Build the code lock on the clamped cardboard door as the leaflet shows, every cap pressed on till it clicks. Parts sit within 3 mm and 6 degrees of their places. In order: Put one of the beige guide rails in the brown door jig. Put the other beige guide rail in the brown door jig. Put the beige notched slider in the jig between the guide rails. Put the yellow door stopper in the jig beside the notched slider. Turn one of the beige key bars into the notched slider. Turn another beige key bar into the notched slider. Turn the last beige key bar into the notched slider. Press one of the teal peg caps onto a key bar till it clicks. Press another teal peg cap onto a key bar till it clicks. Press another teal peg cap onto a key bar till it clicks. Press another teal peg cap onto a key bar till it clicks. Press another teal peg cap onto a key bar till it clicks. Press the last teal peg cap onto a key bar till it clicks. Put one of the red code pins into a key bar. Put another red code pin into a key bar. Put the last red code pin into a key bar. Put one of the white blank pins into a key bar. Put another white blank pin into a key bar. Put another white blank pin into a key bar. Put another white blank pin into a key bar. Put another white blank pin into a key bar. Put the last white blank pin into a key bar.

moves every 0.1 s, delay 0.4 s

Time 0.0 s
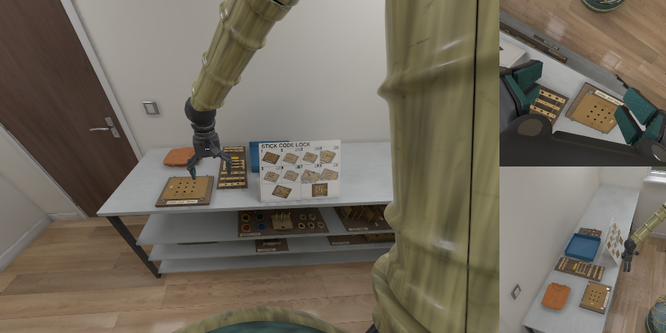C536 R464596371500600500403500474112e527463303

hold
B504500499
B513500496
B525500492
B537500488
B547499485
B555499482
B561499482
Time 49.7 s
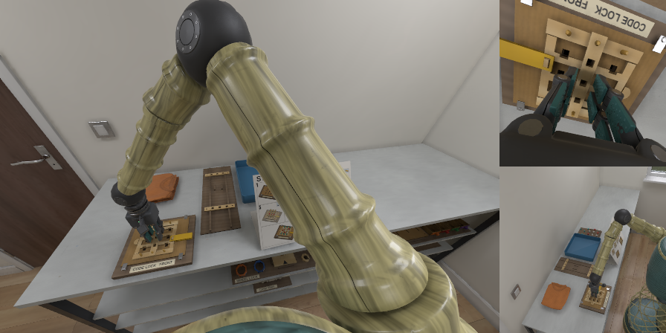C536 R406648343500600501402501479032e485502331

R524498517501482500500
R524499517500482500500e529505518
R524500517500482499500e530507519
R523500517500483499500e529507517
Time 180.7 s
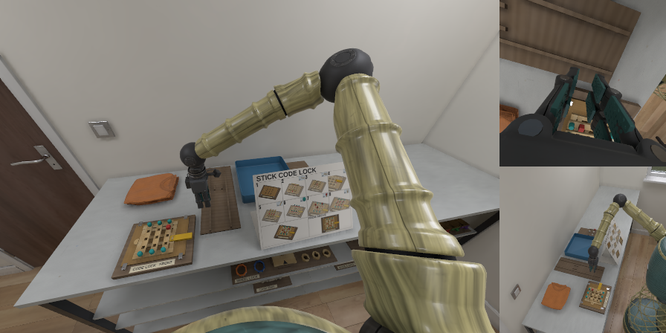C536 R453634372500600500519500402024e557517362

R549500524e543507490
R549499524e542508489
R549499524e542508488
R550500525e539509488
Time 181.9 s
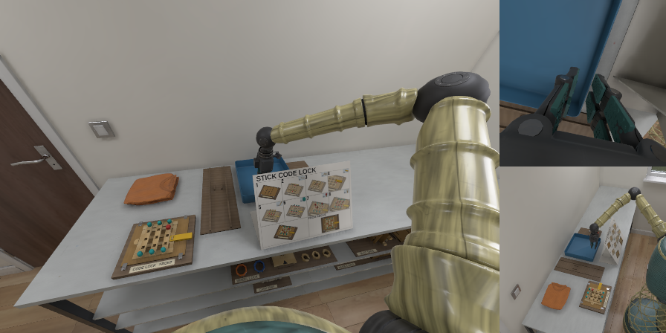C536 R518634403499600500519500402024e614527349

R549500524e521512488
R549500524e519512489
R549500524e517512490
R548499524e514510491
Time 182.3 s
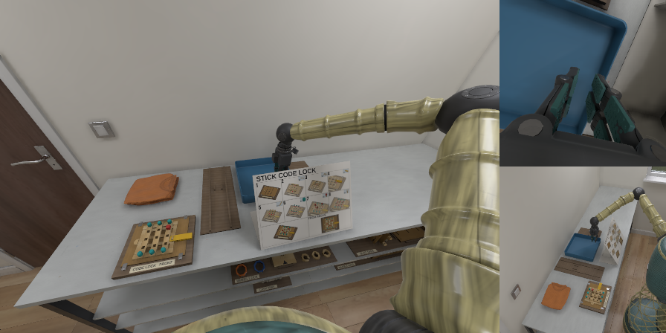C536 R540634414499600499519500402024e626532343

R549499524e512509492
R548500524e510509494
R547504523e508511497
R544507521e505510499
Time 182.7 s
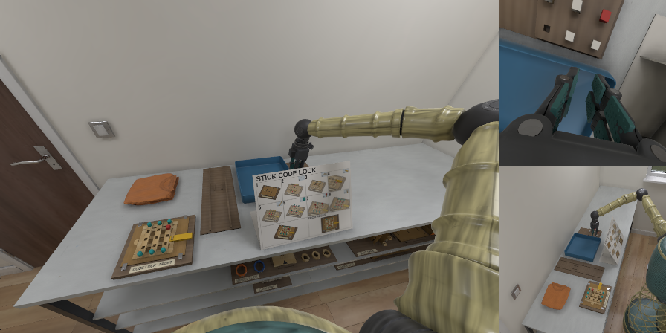C536 R561634424499600499519500402024e635538338

R535512517e503510501
R525516513e501510503
R514518507
R505516503501501499500
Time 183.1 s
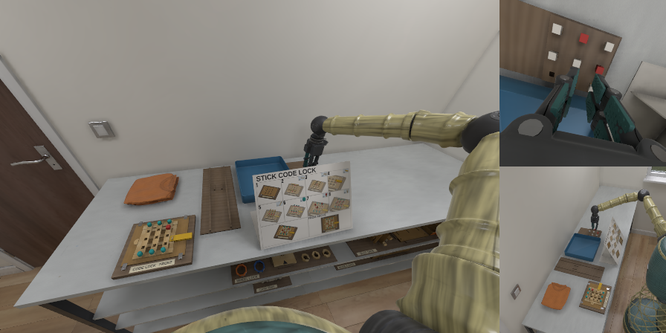C536 R583635435499600499519499402024e640542335

R500511500
R499506500
hold
hold
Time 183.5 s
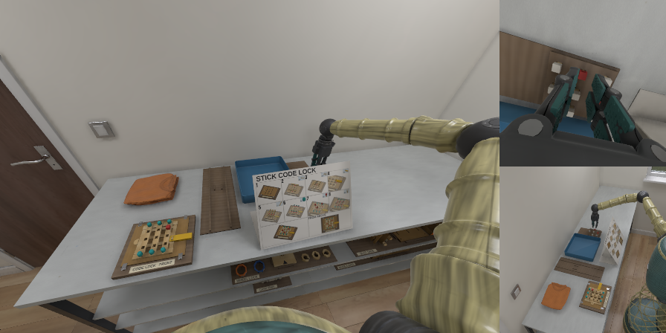C536 R595642440499600499519499402024e640546336

hold
hold
R499499499
R498499499
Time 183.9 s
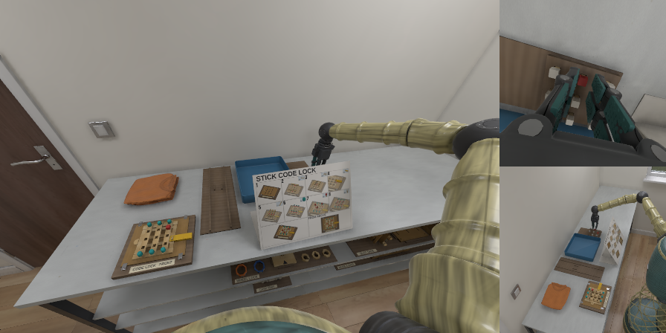C536 R595645441500600500518500402024e640547337

hold
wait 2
R499502499500499499500
R499505499
R499508500
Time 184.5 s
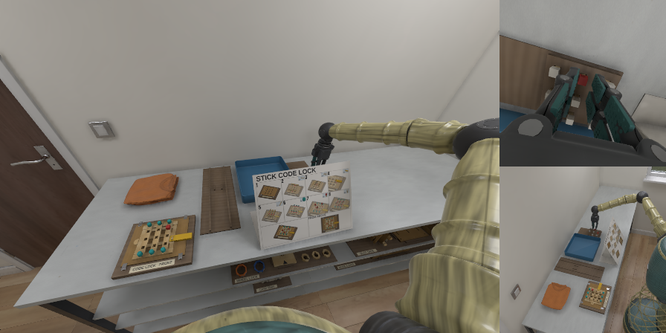C536 R595645441500600500518500402024e640547337

R500509500
R500508499
R499506499
R499503500
R499502500
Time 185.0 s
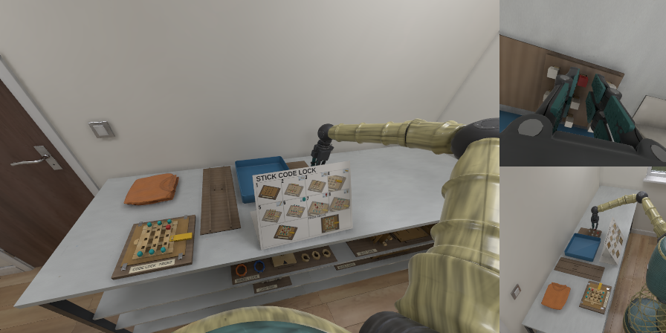C536 R595647441501600500519500402024e639547338

hold
hold
R500499499500500500477
hold
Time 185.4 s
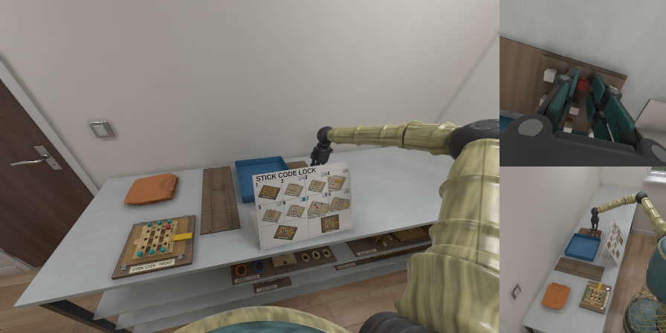C536 R595651441501600500519500402024e639548338

R499499500
R499499500
hold
hold
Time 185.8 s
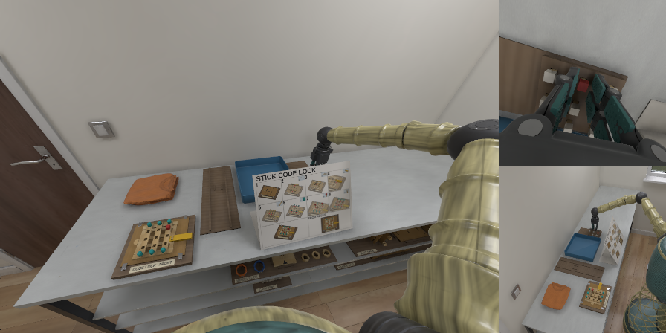C536 R595651441501600500519500402020e639548338

R499490499
R498480499e504497495
R492468496
R485462492
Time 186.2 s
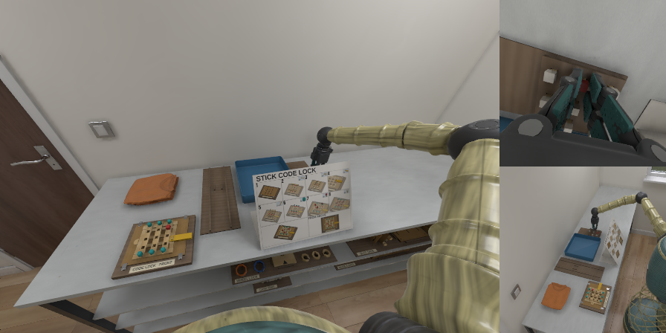C536 R595651441501600500519500402015e639548338

R473462486
R463468481e498485496
R455476477e496486498
R452483476e492486502
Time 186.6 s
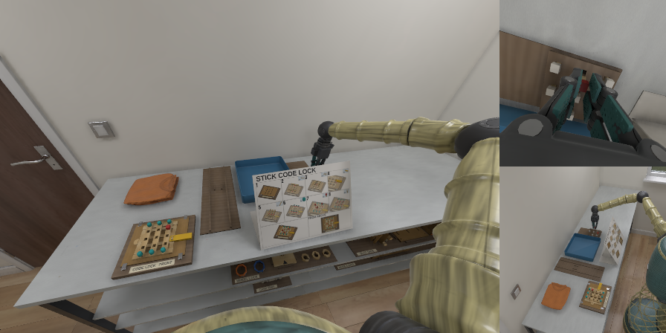C536 R593641440501600500519500402015e640547336

R450488475e490487504
R449492475e488488506
R449495474e485487508
R449497474e483487509
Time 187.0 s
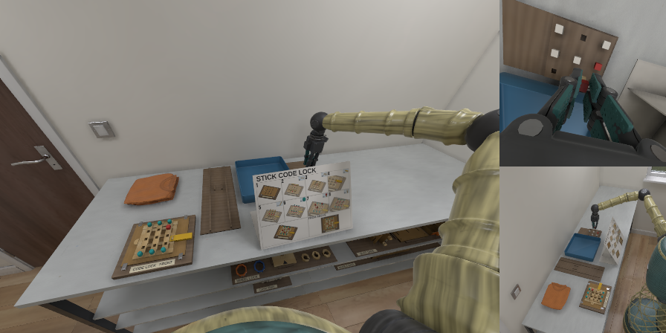C536 R577629431501600501519500402015e640540334

R449499474e481488511
R449499475e479488512
R449499475e477487513
R448500474500500501500e474487513
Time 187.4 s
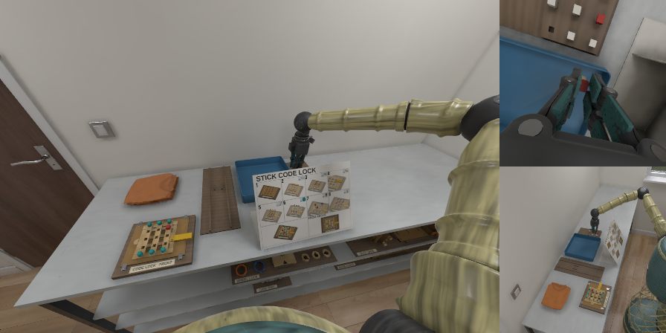C536 R555626421502600500519500402015e634533337

R449500474e472487513
R449500474e471488514
R449500475e468488515
R449500475e466488514
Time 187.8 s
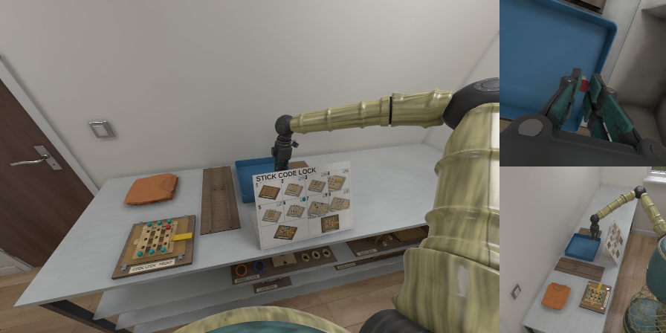C536 R533625410501600500519500402015e625528342

R449500475e464490514
R449499474e462489513
R449500474e460489512
R449500474e459490511
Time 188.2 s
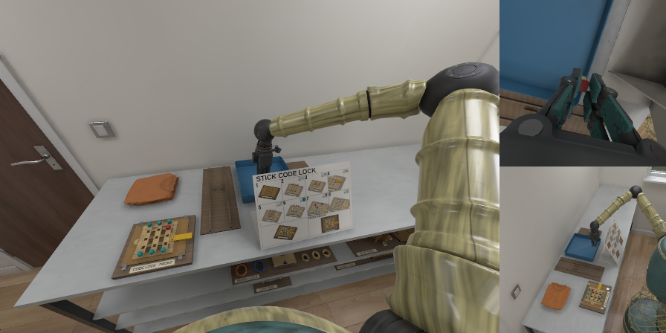C536 R512626399501600500519500402015e611522348

R450500474e458491510
R450500475e457492509
R450500475e456493508
R449499474e454494507
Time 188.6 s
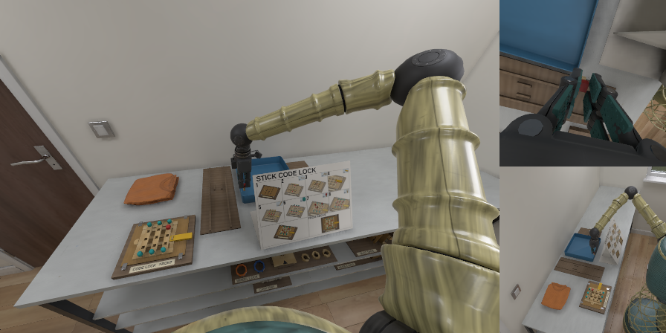C536 R490625388501600501519500402015e594516354

R450500475e454495505
R450500475e453496503
R450500474e453497502
R450499474e453498500
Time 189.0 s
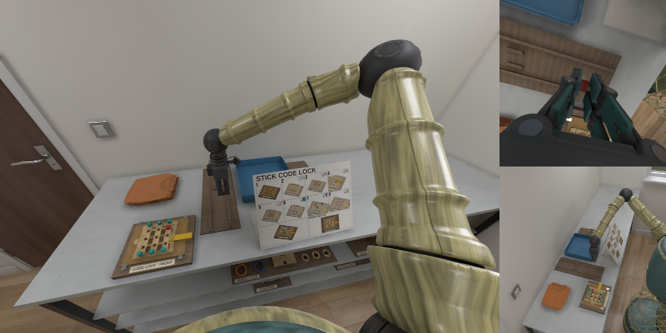C536 R468625377501600501519500402015e575513358

R449500474e453499498
R450500474e452501497
R450500475500500501500e453502496
R450501475e453503494
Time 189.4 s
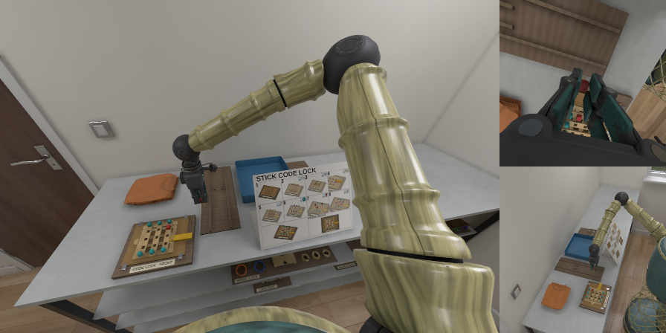C536 R446626366501600501519500402015e554511359

R450503474e452505492
R451505475e452507491
R453510476e454510492
R458516478e457513492
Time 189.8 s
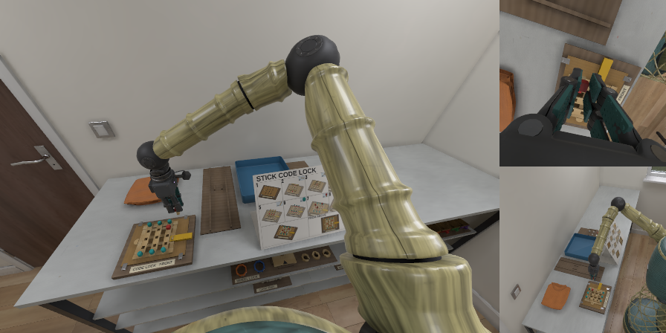C536 R425626355501600500519500402015e532511358

R468522484e465515494
R479525490e475515497
R490523495e485513501
R497519499
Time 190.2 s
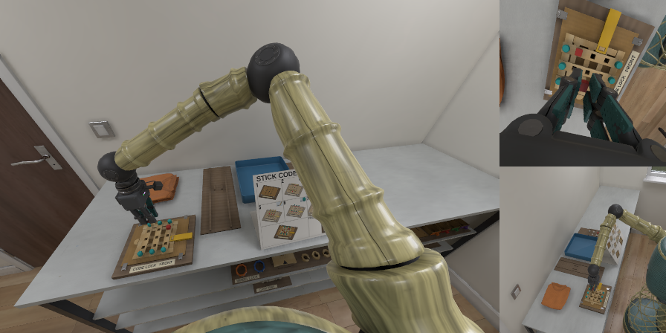C536 R404629345501600500519500402015e511514354

R501513500
R501508500
hold
R500501500
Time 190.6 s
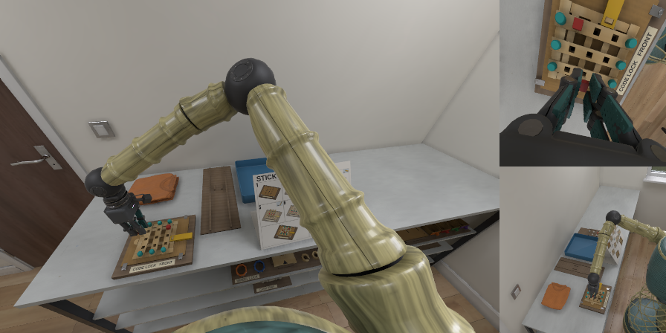C536 R396639341501600500519500402015e499520353

hold
hold
hold
hold
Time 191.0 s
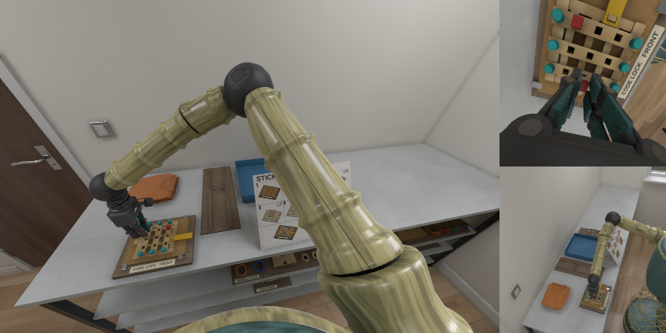C536 R396642341501600501519501402015e497522353

R501500501
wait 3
R500501500499500500500
R501502500498500500500
R501502500498500500500
R500502500
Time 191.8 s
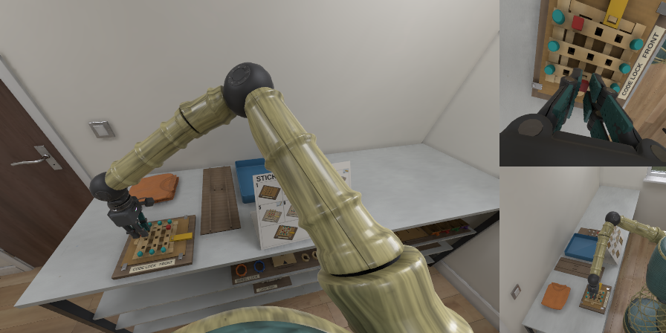C536 R396642341501600501519500402015e498522353

R500502499
R500504499
R500506499
R500508500
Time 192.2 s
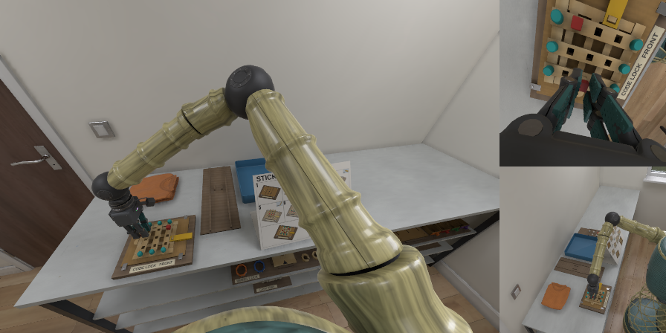C536 R396643341501600498519498402015e498524354

R500507500
R500505500
R500503500
R500503500
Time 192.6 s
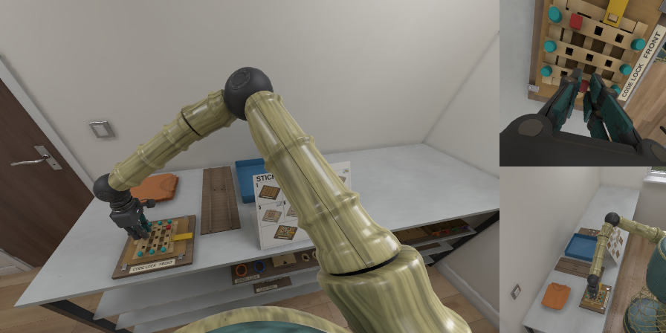C536 R396645341501600498519498402015e498524354

R500505500
R500507500
R500506500
R500504500
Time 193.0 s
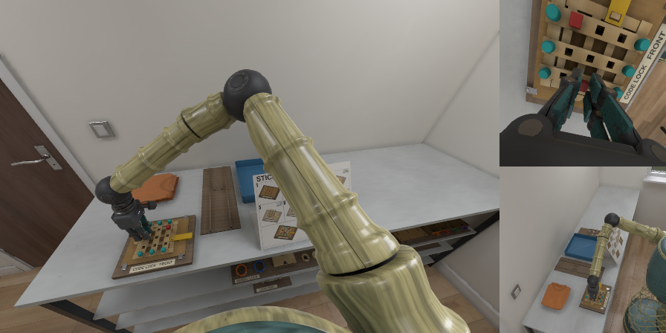C536 R396647341500600498519498402015e497526355

hold
hold
R500501500500500500510
R500501500500500500503
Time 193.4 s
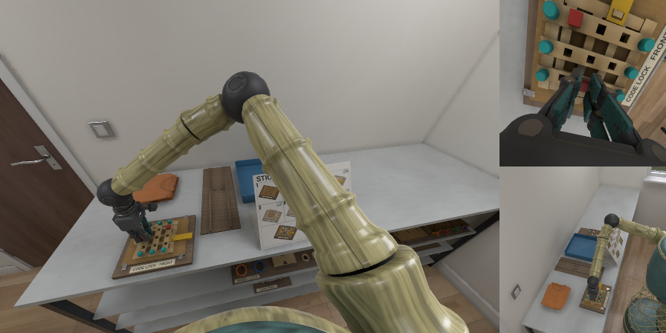C536 R396649341501600498519498402015e496527355

hold
hold
hold
hold
hold
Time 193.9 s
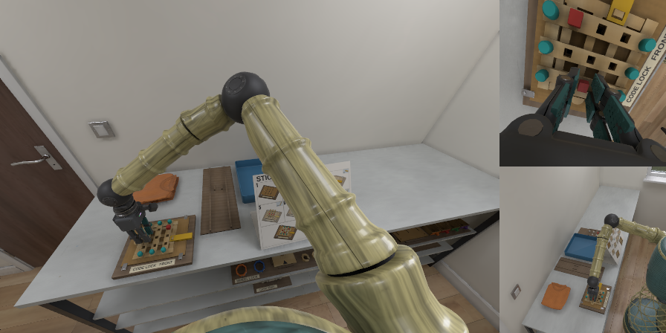C536 R396650341501600498519498402023e496527355

R500491500e504498501
R502482500500500500505e508493500
R508475504e515486500
R515472510e522484502
R527474518e533484506
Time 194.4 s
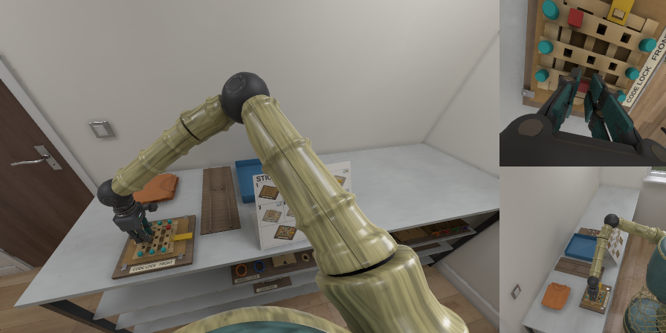C536 R396650341501600498519498402018e496527355

R538481524e541486509
R543488528e545491511
R545493530e546493510
R546497530e545496509
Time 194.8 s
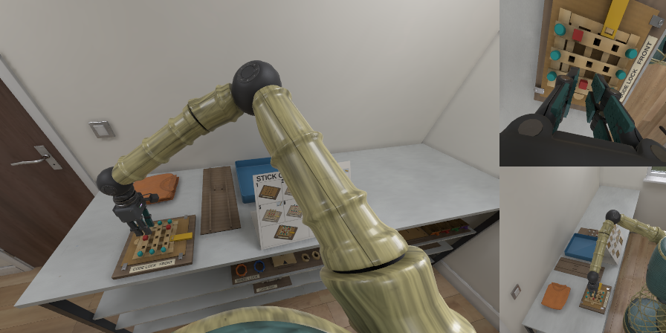C536 R401639344500600499519498402023e502521355

R546498529e544498508
R546500528501501499500e544499507
R546500528e544500505
R547500528e544500503
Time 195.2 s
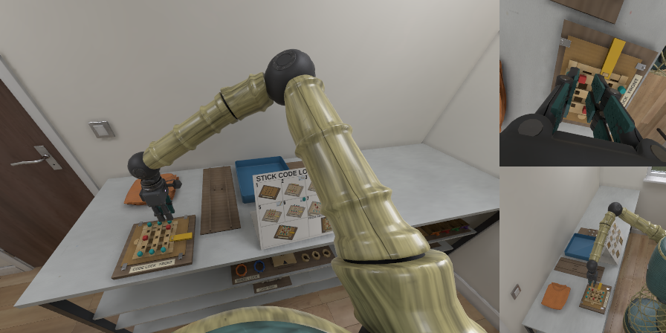C536 R420634356500600498519498402023e521517359

R547500527e544501502
R547499527e544501500
R548500526e544502499
R548500525e544503497
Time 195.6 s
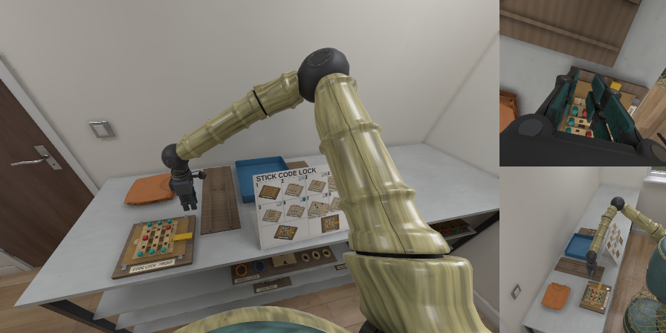C536 R440634368500600499518499402023e541516362

R548500524e544504496
R548500524e543504494
R549499524e543503492
R549499523e542506491
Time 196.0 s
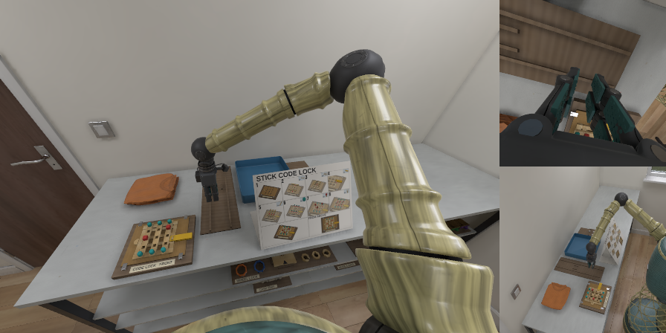C536 R461634380500600499518499402023e561517362

R549500522e542507490
R550500522e541507489
R549500521e539507488
R549500520501500499500e538508487
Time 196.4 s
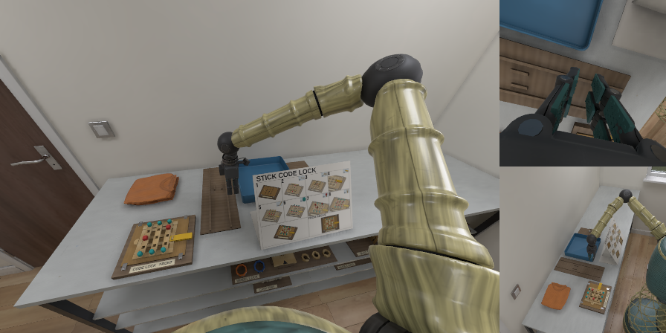C536 R482634390500600499518499402023e581519360

R550500520e538509486
R551499520e536509485
R551500519e535510484
R551500519e534511483
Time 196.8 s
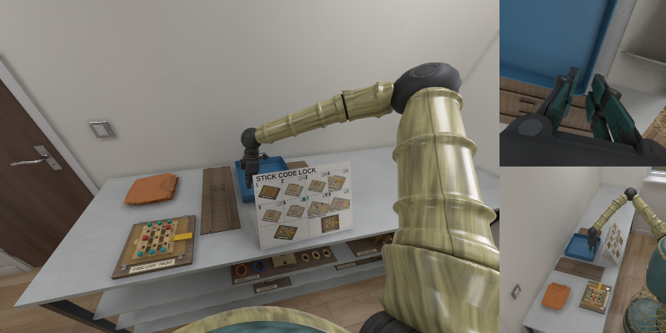C536 R503634399500600499518499402023e599522355

R551499518e532511483
R551499517e530511483
R551499517e528511483
R551500517e527512483
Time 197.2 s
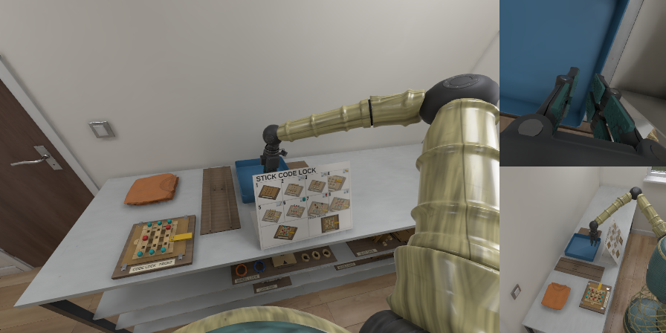C536 R526634408500600499518499402023e615527348

R551499516e525512483
R551500515e524512483
R551501515e522513484
R549504515501500499500e519512486
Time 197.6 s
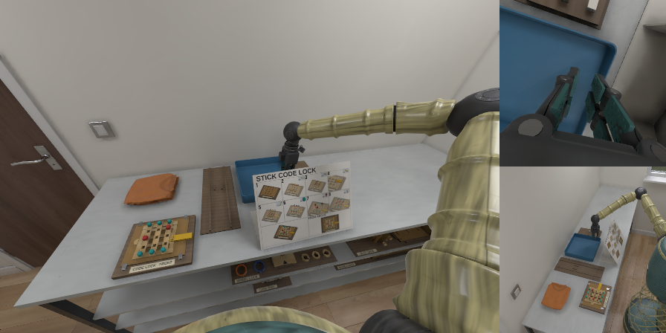C536 R548634415500600499518499402023e629532341

R545509513e516514489
R536514510
R526518508
R513518504
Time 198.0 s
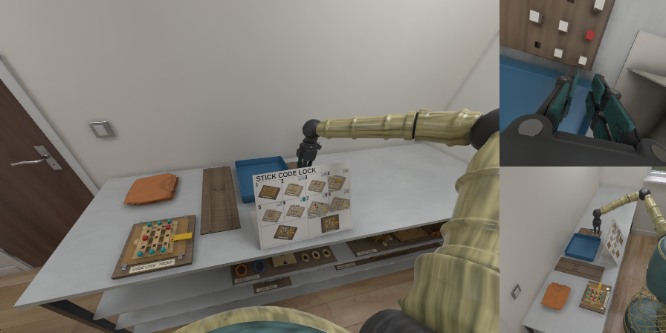C536 R571634422500600499518499402023e640538333

R504516501
R500511500
R500506500
hold
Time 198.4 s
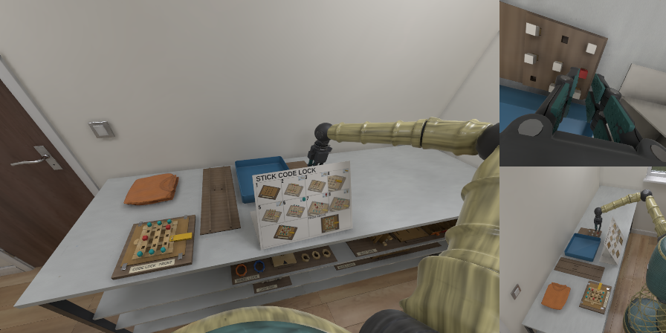C536 R585641426500600500518500402023e645543330

R499501499
hold
hold
hold
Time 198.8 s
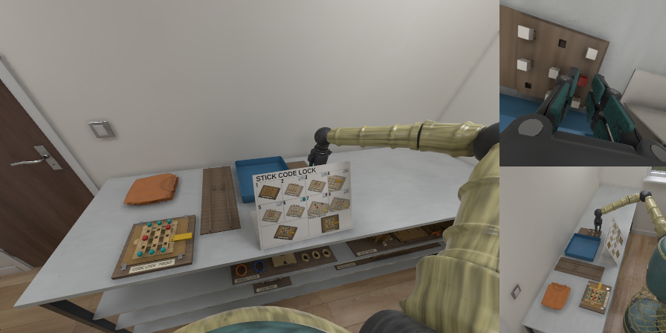C536 R586645426501600500518500402023e645545331

hold
hold
R499498499
hold
R499499499
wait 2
